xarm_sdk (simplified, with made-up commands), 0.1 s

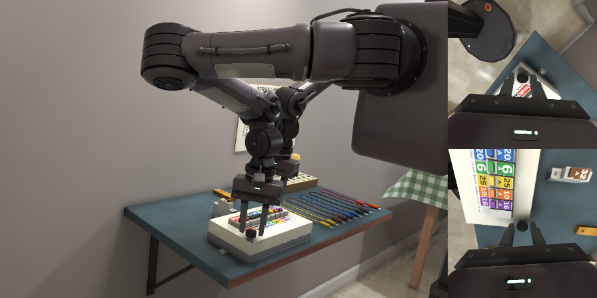R 437 -85 86, 0 0 -100, 98 20 0, 33. L 318 135 84, 0 0 -100, 82 57 0, 33. Base. Camera -228 791 458, 70 -68 -22, -67 -73 12
right.set_servo_cartesian([437.5, -85.0, 86.2, 179.9, 0.1, 101.7])
right.set_gripper_position(258)
left.set_servo_cartesian([318.4, 135.0, 84.0, -179.9, 0.1, 125.1])
left.set_gripper_position(258)
base.move(0.0, 0.0, 0.0)

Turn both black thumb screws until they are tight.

right.set_servo_cartesian([437.5, -84.8, 82.3, 180.0, 0.1, 128.0])
left.set_servo_cartesian([318.2, 134.7, 80.7, -179.9, 0.0, 152.3])
